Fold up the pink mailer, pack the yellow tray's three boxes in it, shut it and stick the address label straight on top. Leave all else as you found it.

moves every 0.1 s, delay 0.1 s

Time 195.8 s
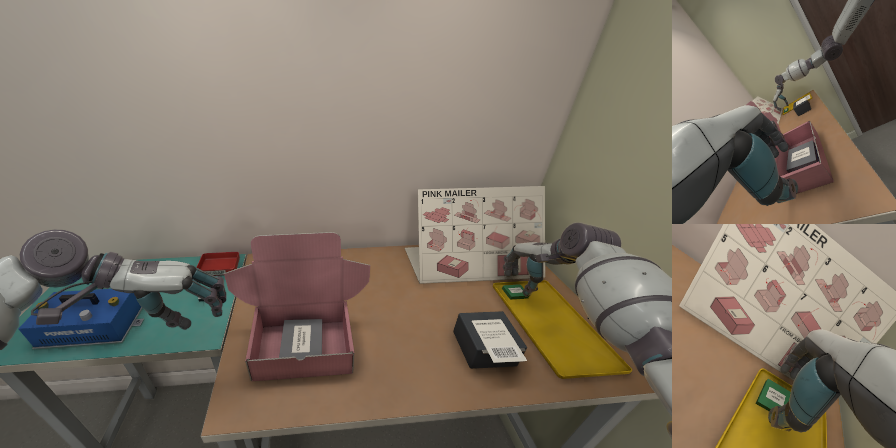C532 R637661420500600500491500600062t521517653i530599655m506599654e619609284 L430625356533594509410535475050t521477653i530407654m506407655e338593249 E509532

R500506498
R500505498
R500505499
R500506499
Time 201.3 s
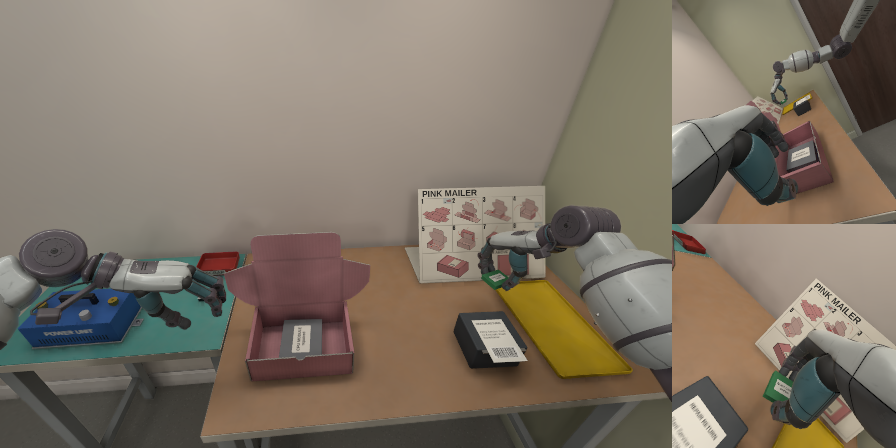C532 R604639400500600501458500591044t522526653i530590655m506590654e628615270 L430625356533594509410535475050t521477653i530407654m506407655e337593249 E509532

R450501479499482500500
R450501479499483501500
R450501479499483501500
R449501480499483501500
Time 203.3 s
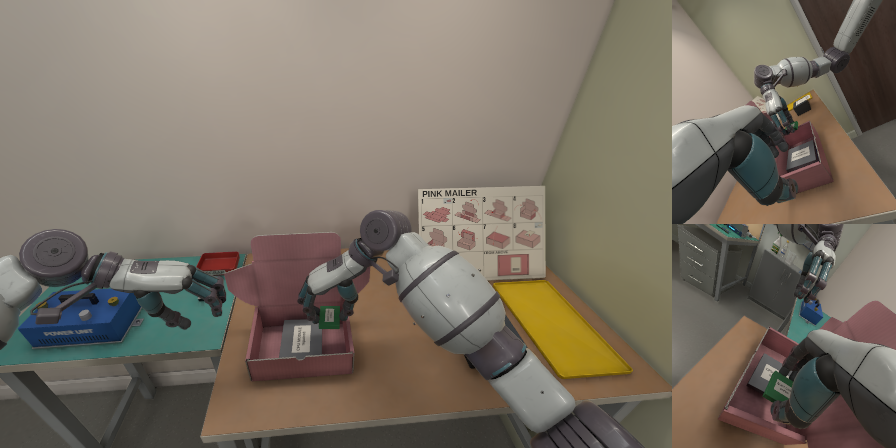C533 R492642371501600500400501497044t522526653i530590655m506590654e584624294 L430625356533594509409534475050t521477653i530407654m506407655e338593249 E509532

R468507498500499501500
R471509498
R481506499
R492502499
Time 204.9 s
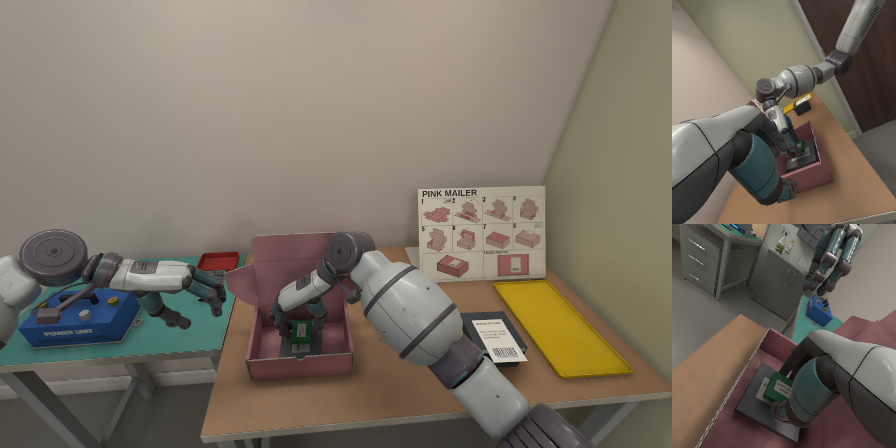C533 R479655371500600499400500496044t521526653i530590655m506590654e575628293 L430625356533594509410535475050t521477653i530407654m506407655e338593249 E509532

R500505500
R500505501
R500505501
R500504500
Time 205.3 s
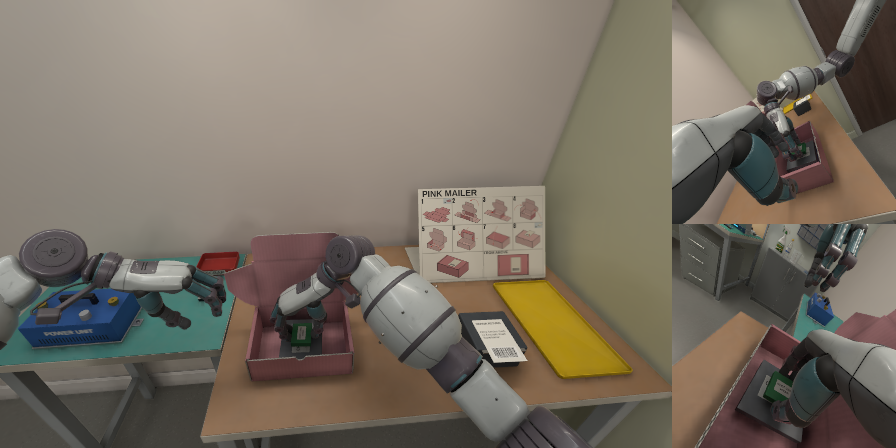C532 R479658371500600500400500496044t521526653i530590655m506590654e574629293 L430625356533594509410535475050t521477653i530407654m506407655e338593249 E509532

R500504500
R500504500
R500503500
hold
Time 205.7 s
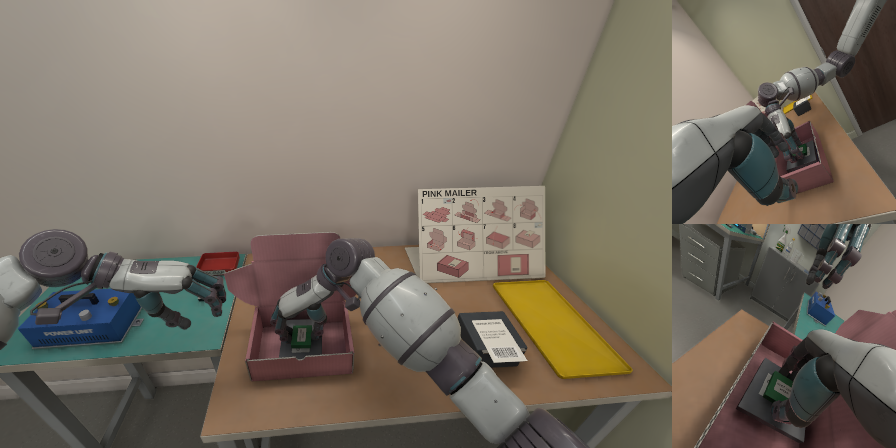C532 R479660371500600500400500496044t521526653i530590655m506590654e574629292 L430625356533594509410535475050t521477653i530407654m506407655e338593249 E509532

hold
Rt501510498m500497500
R500499500t500505499i500497499m500499500
Rt500499500i500501500m500500499
R500498500m500500499
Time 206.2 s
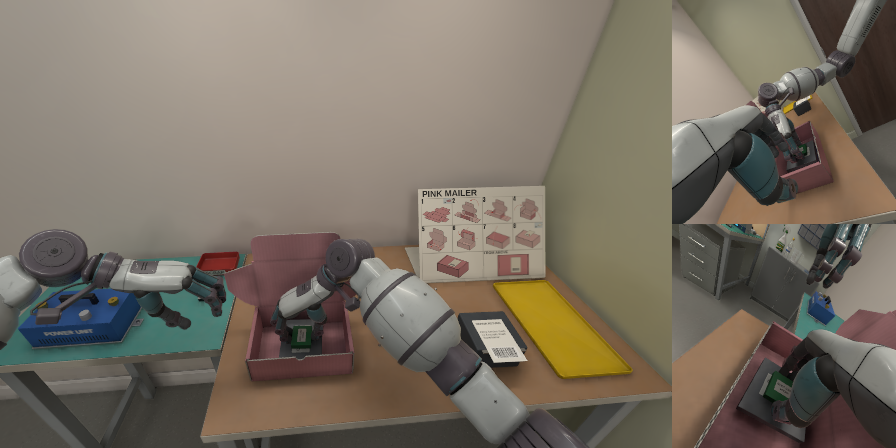C532 R479660371500600500400500496044t521526653i530590655m506590654e574629292 L430625356533594509410535475050t521477653i530407654m506407655e338593249 E509532

R500497500i500501500m500501500
R500494500t500499500i500501500m500501500
R500488500t500498500i500502500m500502500
R501482500m500502500
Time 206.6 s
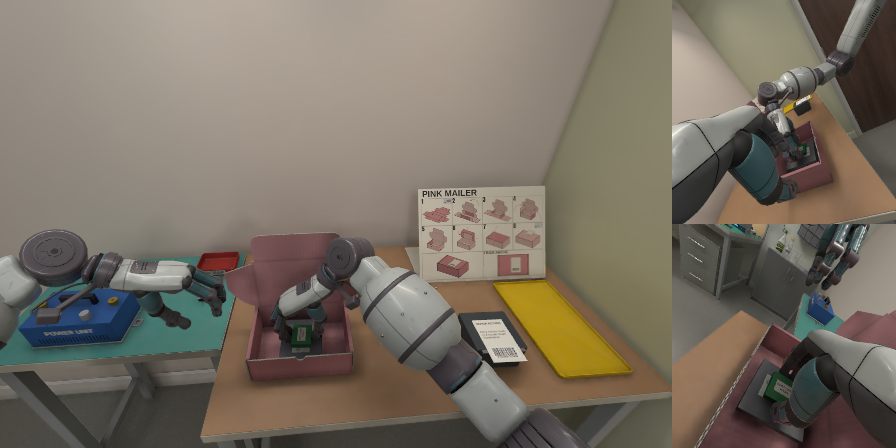C532 R479658371500600500400500496048t521524653i530592655m506591654e574629292 L430625356533594509410535475050t521477653i530407654m506407655e338593249 E509532

R501480499
R502481498
R505481497
R509478496 L500500500500501500500
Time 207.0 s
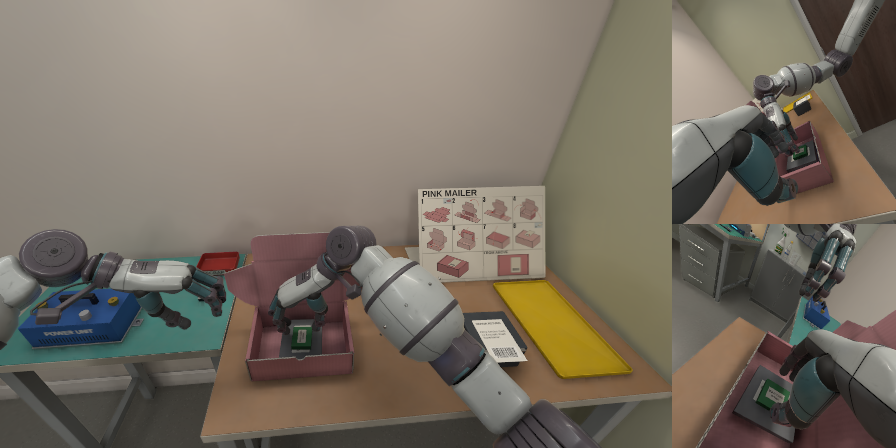C532 R479650371500600500400500497051t521522653i530593655m506593654e575627294 L430625356533594509410535475050t521477653i530407654m506407655e338593249 E509532

R513475496500498503500 L501498501502505501500
R516472496499495505500 L502495502504510501500
R522469496498494507500 L504490505506513501500
R526465497498493508500 L506486508507514501500
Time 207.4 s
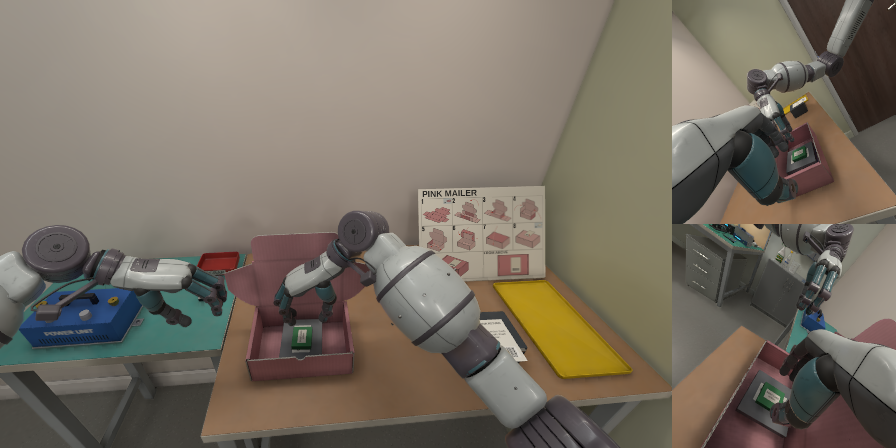C532 R484639369496600500400496493051t521522653i530593655m506593654e580624295 L431624356533594510408535483050t521477653i530407654m506407655e339595252 E509532

R529464498498493508500 L508482510506515502500
R531465498498493508500 L509481512506515502500
R530468501498493508500 L509483513507515501500
R527472503499492508500 L509486513506515501500
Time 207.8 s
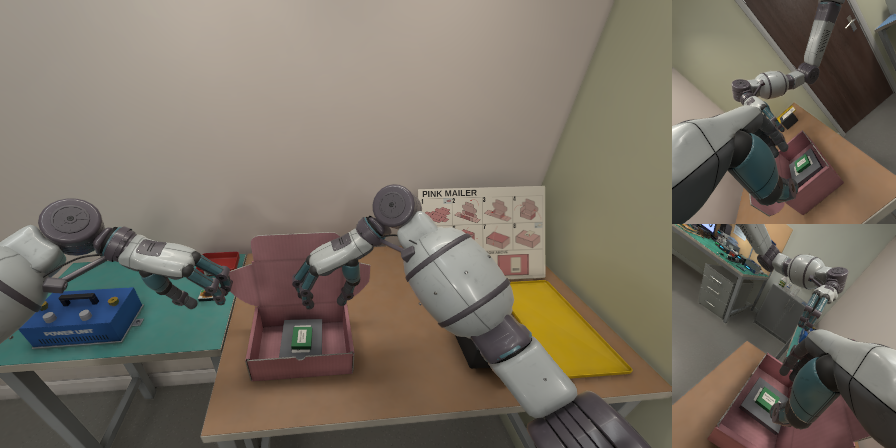C532 R496624368484599497403484483051t521522653i530593655m506593654e587621295 L434617361534593512406533508050t521477653i530407654m506407655e344598263 E509532

R523479506501490507500 L508489514506514501500
R519485509504488506500 L507492514506513502500
R515488512506487505500 L507494514505512502500
R513488514508486504500 L506495515504511501500
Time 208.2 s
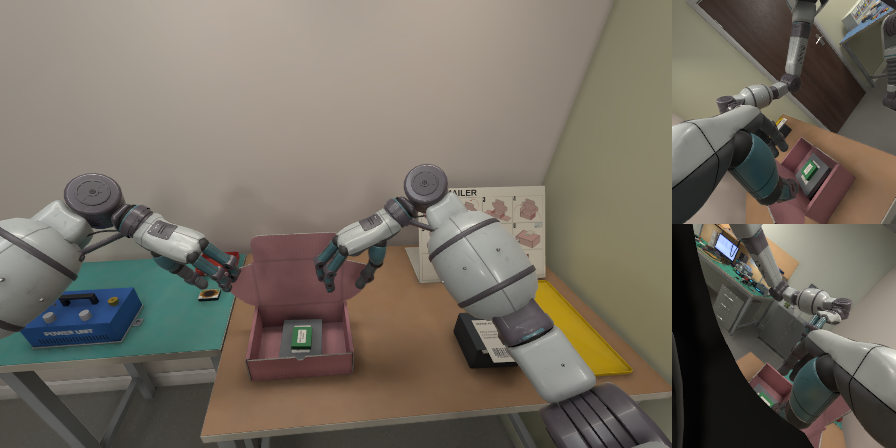C533 R507613371472596497410473466051t521522653i530593655m506593654e590616298 L438611367535593514410530533050t521477653i530407654m506407655e354602279 E509532

R511490517509485503500e502476515 L506497517505511501500
R509491520510485503500e506470517 L506497518505510501500
R508492523509485504500e505467517 L506496519505510501500
R507495525509485504500e500467518 L505497520505511501500
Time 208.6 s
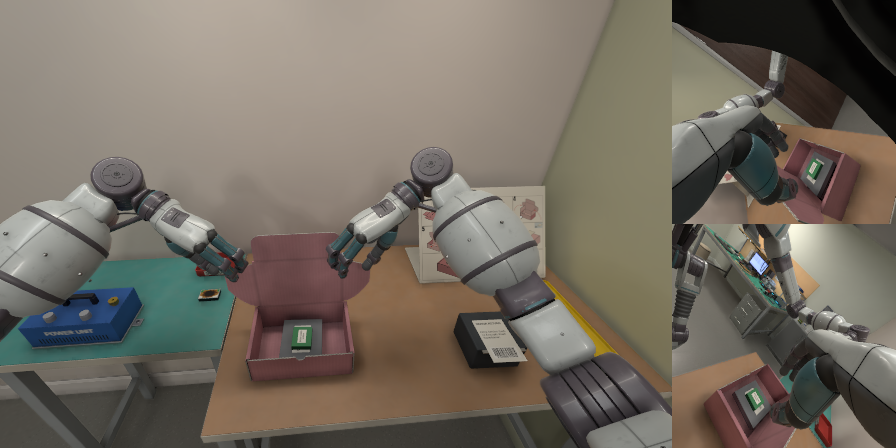C532 R511609378467595502420474445051t521522653i530593655m506593654e591607303 L440610374537592514416526548050t521477653i530407654m506407655e361603288 E509532

R505496528510486504500e494467519 L505498522505511501500
R502498528509487503500e492467518 L504500520504510502500
R501499518506492501500e495477512 L503500512503506501500
L501499504
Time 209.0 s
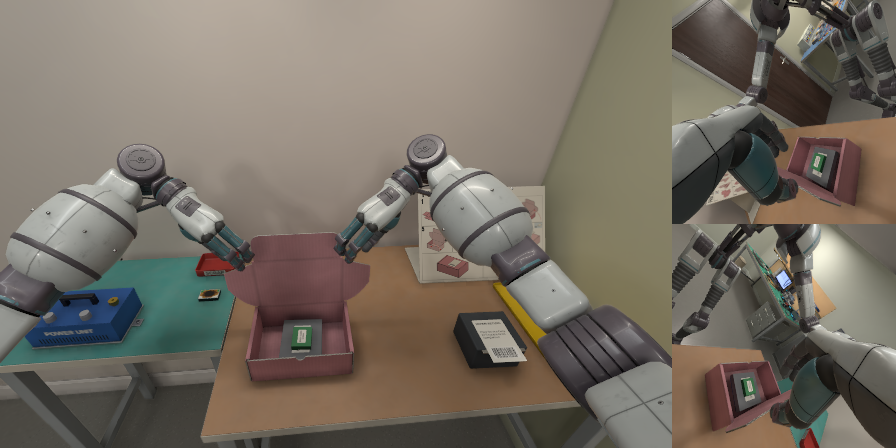C533 R513607389460591507436478426051t521522653i530593655m506593654e588593311 L442609383538591514425522563050t521477653i530407654m506407655e370602299 E509532

R499499499501500500500
R500499498
hold
hold
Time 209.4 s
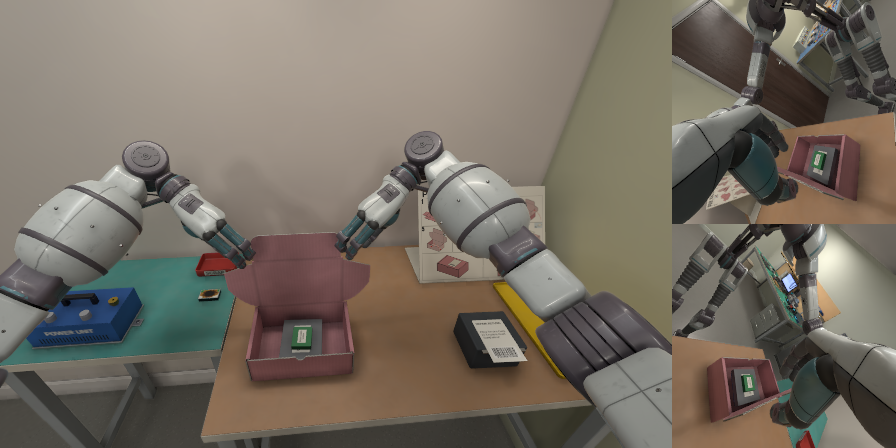C532 R513607391460591508438479424051t521522653i530593655m506593654e588591313 L442609384538591515426521564050t521477653i530407654m506407655e371602301 E509532

R500501501 L500501501
R500501501 L499501501
hold
hold
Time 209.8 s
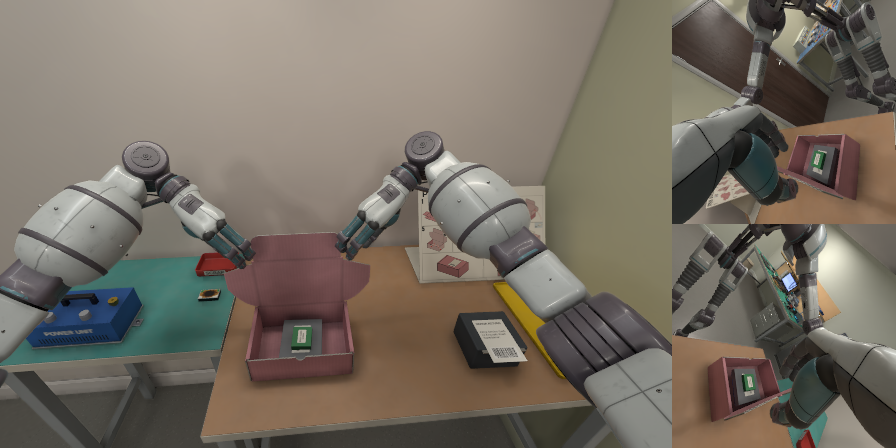C533 R513607391460591508438479424051t521522653i530593655m506593654e588591312 L442609384538591515426521564050t521477653i530407654m506407655e371602300 E509532

hold
R500516501 L501517501
R499532501 L502533501
R498537500 L502537501
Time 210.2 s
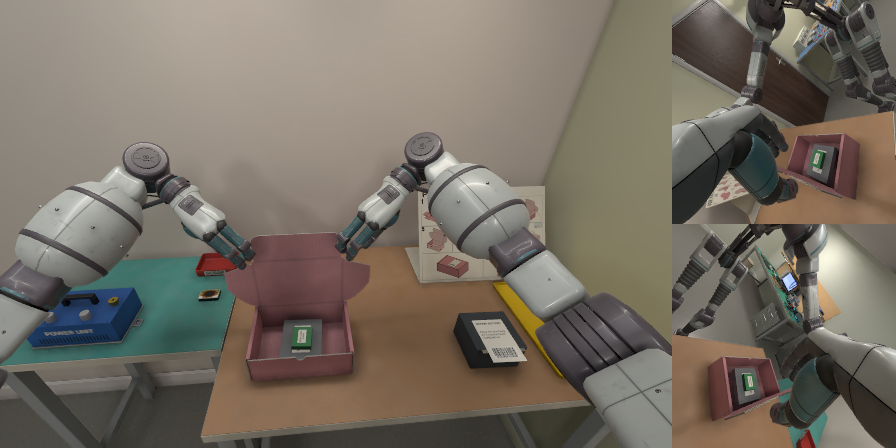C532 R513609392460591508438479424051t521522653i530593655m506593654e588592312 L442612384538591515426521564050t521477653i530407654m506407655e371603300 E509532

R498529500 L502529502
R499523499 L501523501e500505496
R499516498500501500500 L501517499500499500500t500499500i500501500m500502500
R499507498499506502500 L500507499500494498500t500495500i500505500m500505500
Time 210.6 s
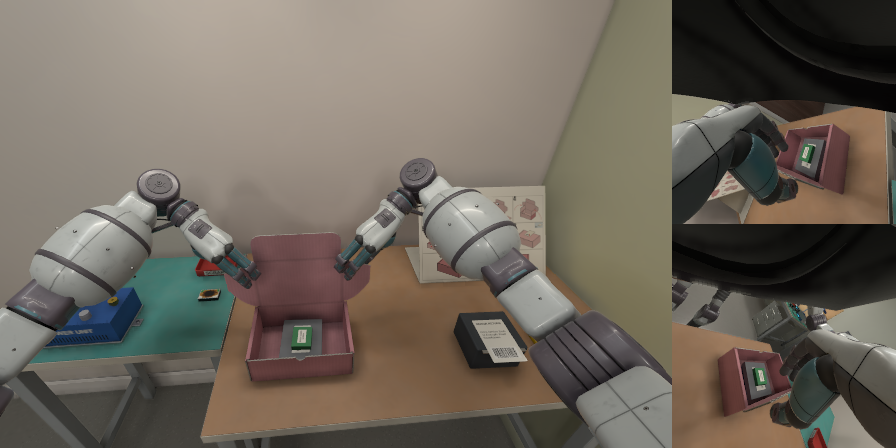C533 R512623391460591508438479424051t521522653i530593655m506593654e587598309 L443626384538591514426521564050t521477653i530407654m506407655e372607297 E509532

R499503497499512504500e516515486 L500502498500490496500m500505500
R499500496499515506500 L500501497499486495500t500501500i500504500m500505500
R500498495498516507500 L501499496499485494500i500504500m500505500
R500498494498517507500 L502499495499485493500i500504500m500505500
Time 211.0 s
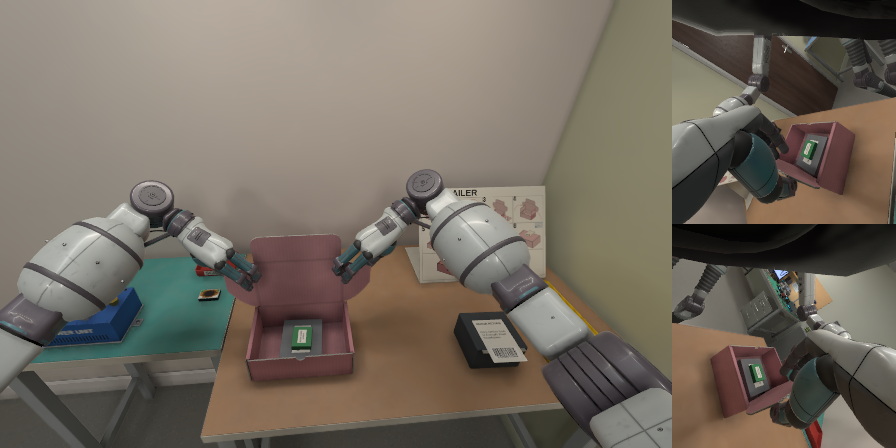C533 R511625390457589513429475435051t521522653i530593655m506593654e592604304 L443628384540590519419525553042t521474653i530412654m506413655e368610291 E509532

R500498494498517507500 L501499495499484493500i500504500m500505500
R499499494498517507500t501501500 L501499495499484494500i500504500m500500499
R498498494498517507500t501501500 L502499495499485495500i500504500m500500499
R498498494497517507500 L502499495497487496500i500504500
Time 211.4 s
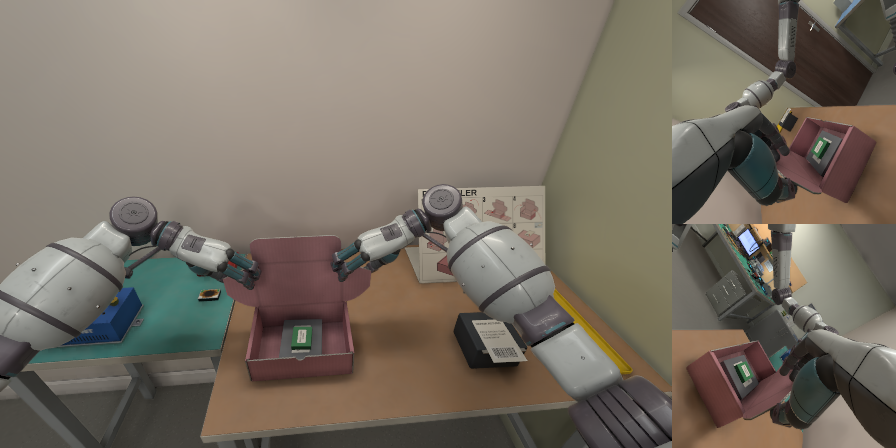C533 R511625388453586521417465456051t521522653i530593655m506593654e599614294 L444627382542586527411533532040t520477653i530417654m506416655e362614280 E509532

R497497494495516506500m500500501e513516478 L503500495495489498500i500504500
R496498495495516506500m499500501 L504501495495489498500i500505500e490497487
R495498496495517506500t502502500 L505501494495489498500i500505500e490496487
R495498495495516505500 L506501493494490500500i500505500e493497490
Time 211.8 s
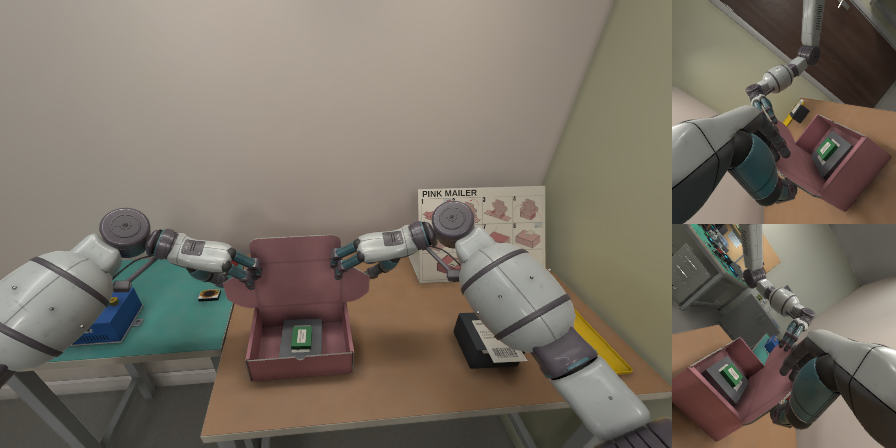C533 R509624386452583527412457480052t520521653i530593655m507593655e604622285 L445627381540587530408538514039t519478653i530422655m506416654e358614273 E509532

R494498495495514504500t503503500m499501500 L507501494495491501500i500505500e495497493
R493499496494513503500 L508502495495492501500i500505500e495497495
R492500495494512502500 L509503495495493501500i500505500e496497498
R491500495495510502500t503503499m499503500 L509502496495494501500i500505500
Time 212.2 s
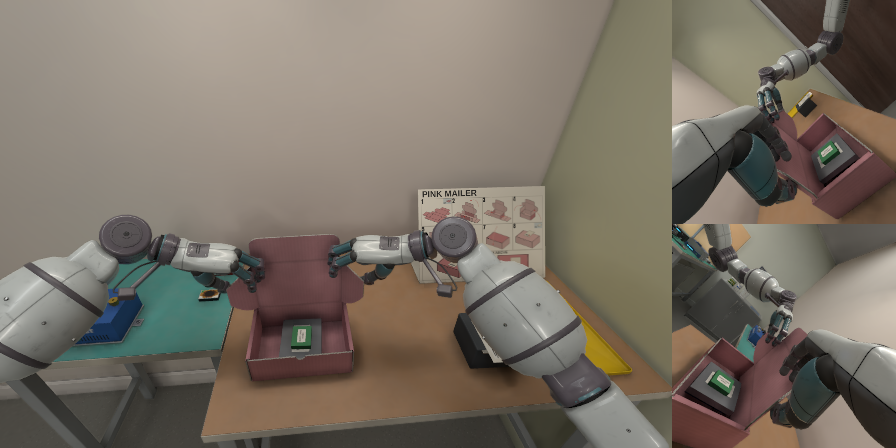C532 R507623385454584530413451503051t520522653i530593655m506591654e607626279 L448627378535589528407537498036t519478653i530428655m506416654e356612270 E509532

R490500495495509502500t504503499 L509502497495495502500i500505500
R488499496496507501500 L511503498495495503500t503494500i500502499m500501500
R486500497497505500500t504503500m500504501 L512503499494496504500t503487499i500504498m500503500
R487501498497504500500 L512502500494497505500t503482497i500507496m500505498
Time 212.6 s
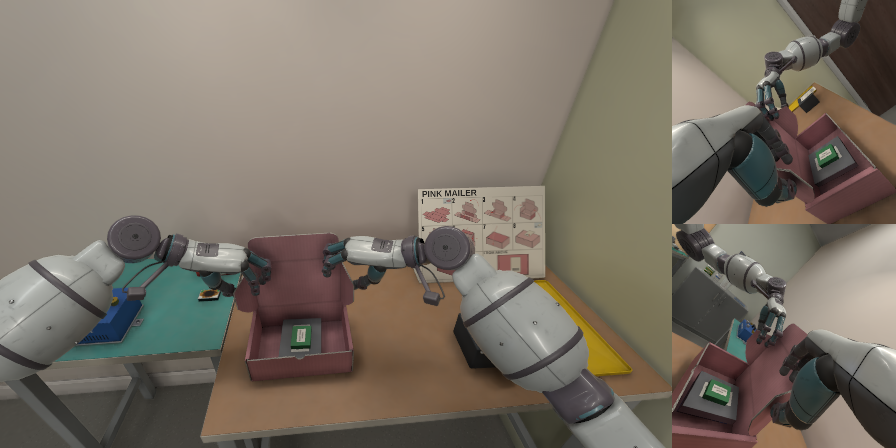C532 R503623383456585531416450518050t521523653i530593655m505591654e607628276 L451628377529593524407533487031t519477653i530434654m506416654e355610271 E509532

R489500499498504500500t503503500m500504501 L510502501495497505500t503484497
R493499499 L506500500497497503500t502486497i500507498m500505499
R497500498499501500500 Lt502490498
L501499499t502491498i500505499m500504500
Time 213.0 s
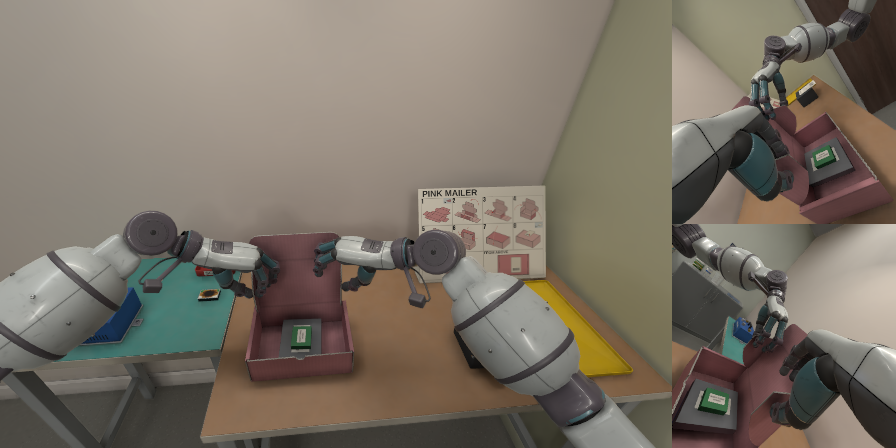C533 R499623382458585531417450524051t522523653i530593655m506594655e606629276 L455629377522596518405525480010t520462651i530442651m506422653e356609276 E509532

Rm500502500 L501499499t503490498i499506499m500504500
Rm500501500 Lt503489498
Lt503487497i499507498m500503499
Rt502502500 Lt503486497i500508498m500503500
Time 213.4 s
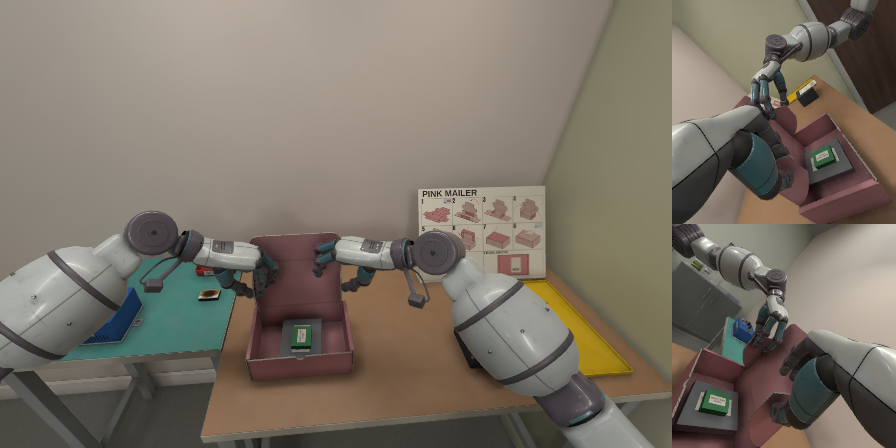C533 R499623382458585530417450525051t522523653i530593655m506594655e606629276 L455629377522596518405526480008t520463652i529443652m506426653e357609276 E509532

Lm500503500
Lt503485497m500503500
R499500501499499500500m499500500 L502501500t503483496
R499500502498498500500t502503501 L503501500m500502500
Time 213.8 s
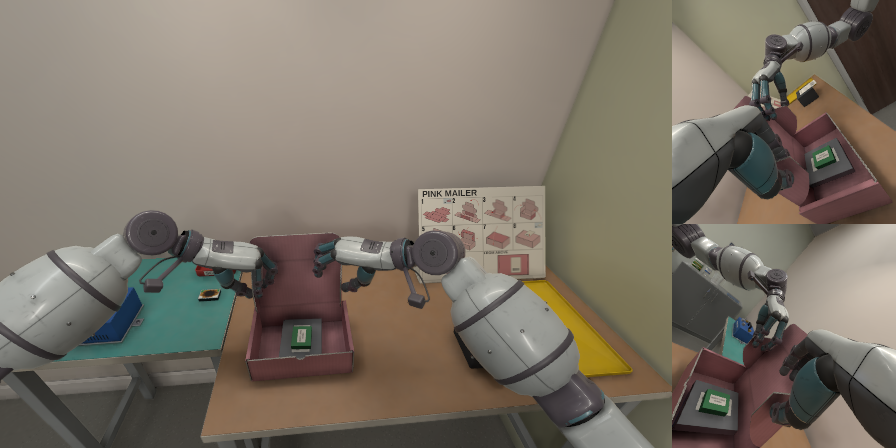C532 R499623382458585530417450525051t522523653i530593655m506594655e606629276 L455628377522596518405526480006t520463653i530444652m506430652e356609276 E509532

R499501502499498499500 L503502499501500500500
R499502500500498499500 L503503497503501500500t503484496
R499503495503499500500t501502500m500501500 L503505493505501500500
R499505491507500500500 L504507489508501500500
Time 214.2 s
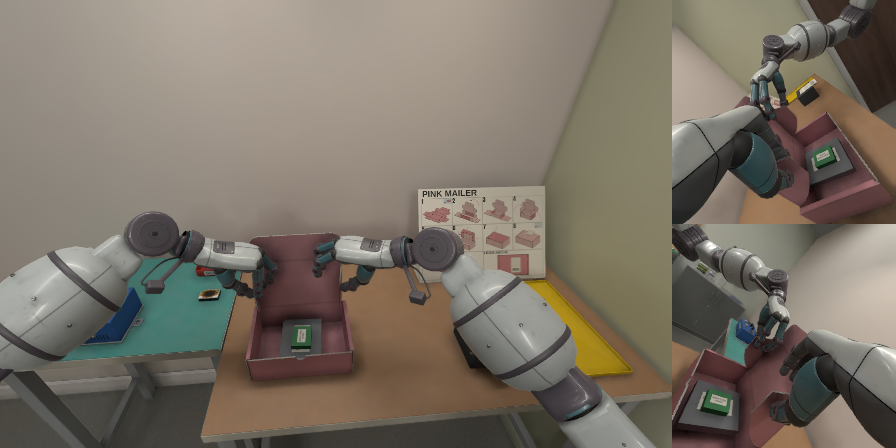C532 R499623382457586529416451522050t523523654i530593655m505593654e605628278 L456629377521596520405525480005t520463653i530444653m506432652e356609276 E509532

R499507488509500500500t500502499 L504509486510501500500
R500509487510500501500m500502501 L504511485510501500500
R500510487510500501500t500502499 L503512486511500500500
R500511488510500500500 L503513486511500500500
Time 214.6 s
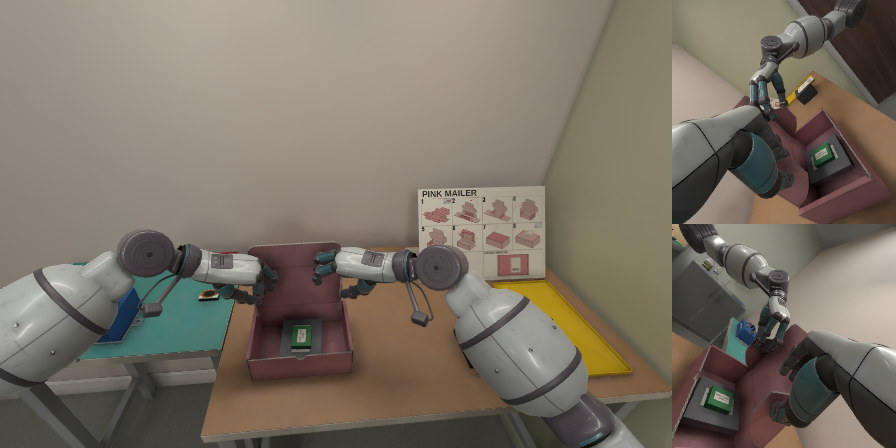C532 R499626377456580541417447514050t522523653i530593655m506592654e608635267 L456631372520592535405527484005t519463653i530444653m506432652e351609266 E509532

R500512488511500500500 L503515486511501500500
R501513488511501501500m499503501 L503516486511501500500
R501513490510501501500 L502516487511501501500
R501512492509500500500t501502500 L502516489510501501500t506484496
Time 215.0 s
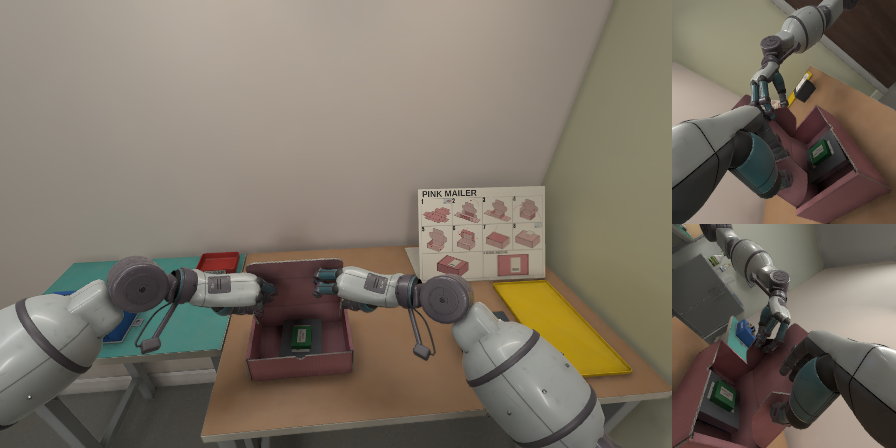C532 R499629372455572553417444506050t521523653i530593655m507593655e610639259 L457635368519586548405528488005t519463653i530444653m506432652e348609258 E509532

R501512494508500500500 L502516490509501500500
R502512495507501500500m498503500 L502516491509501500500
R502512496507501500500m498502500 L501517492508501500500
R501511498507501500500 L501516493507501500500e498502485
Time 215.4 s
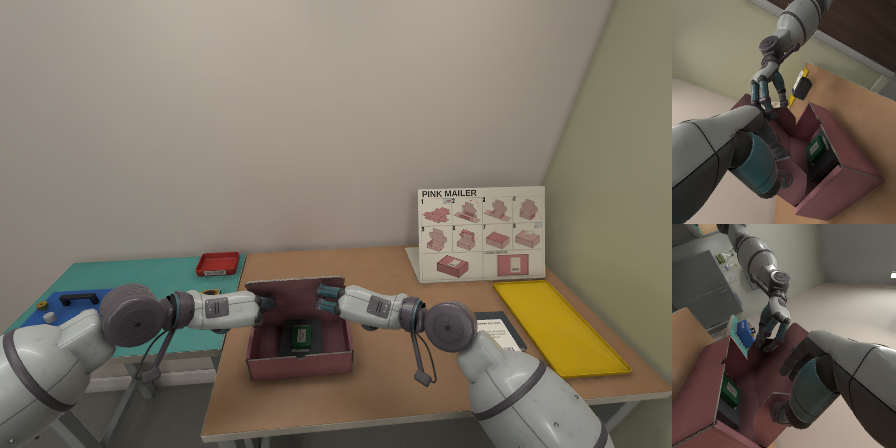C532 R500634368454562563418443496051t521523653i530593655m507594655e611644248 L457639365518577562404528493004t518463653i530444653m506432652e346611248 E509532

R501507501t502501500 L501513495504501500500e499501490
R500503503 Le500501496
R499501504499501500500m498501500 L502506499500500500500
R499501503m498501500 L502506500t508484496i499507497
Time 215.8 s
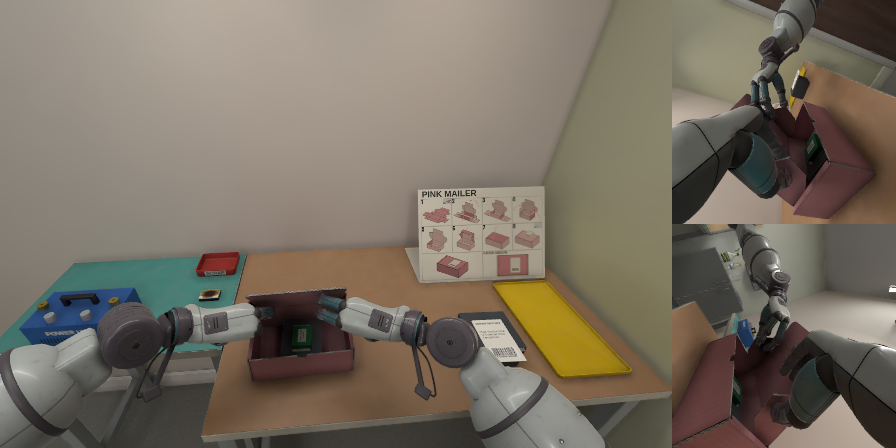C532 R500636367454558567418443493051t521523653i530593655m506594655e611645246 L456642363518573566404528495004t518462652i530444653m506432652e346611246 E509532

hold
hold
R503496496498501501500t503502500
R507493489
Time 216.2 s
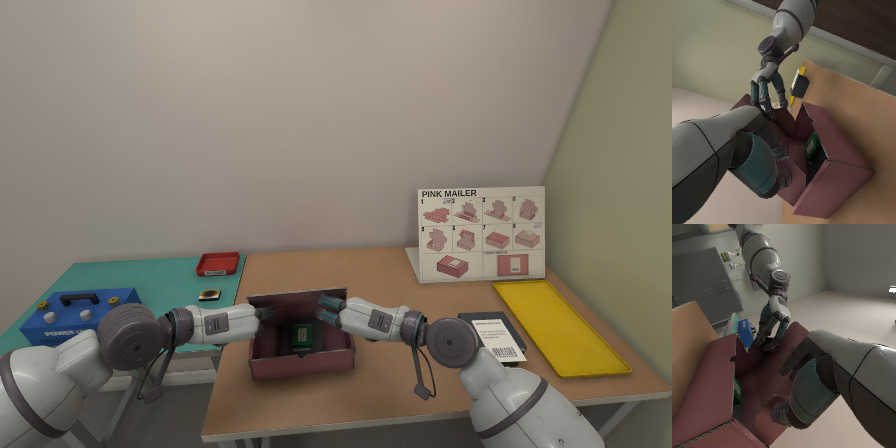C532 R500637367454558567418443492050t521523653i530593655m506593654e611645246 L456642363517573566404528494004t518462652i529443653m506432652e346611246 E509532

R510492487498501501500
R511495487497501502500t501500500i500502500m499504501
R516498490494501505500t500496500i500505500m500506501
R524500494491501507500t500491500i500508500m501507500
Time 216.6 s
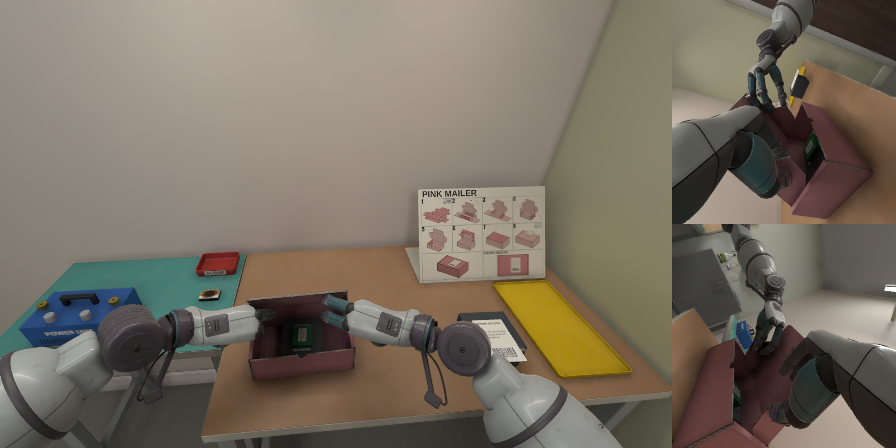C532 R504634361453559566419442495052t523523653i530594655m504595655e615644241 L457642363517573566404528494003t518461652i529443653m506432652e346611245 E509532

R531502499489501508500t499489500i500510500m501508499 Lt509485496i500509496
R536503503488502508500t499490500i500509500m501508499
R532503506488502509500t499494500m501505500
R524503509488501509500
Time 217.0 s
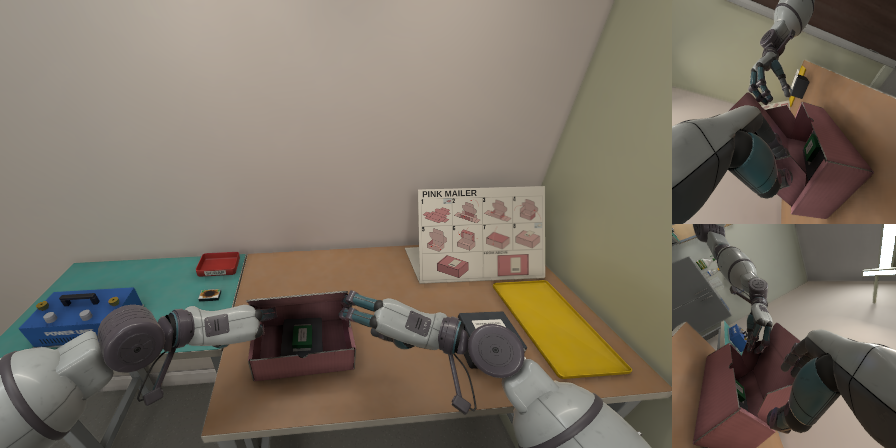C532 R518634360447564556427432509075t522511653i530606655m505606654e621642234 L457642363517573566404528494003t519461652i530443653m506432652e346611245 E509532

R517504512486502510500
R514504514485502510500
R511504515485502511500
R509504516485502511500e497499510
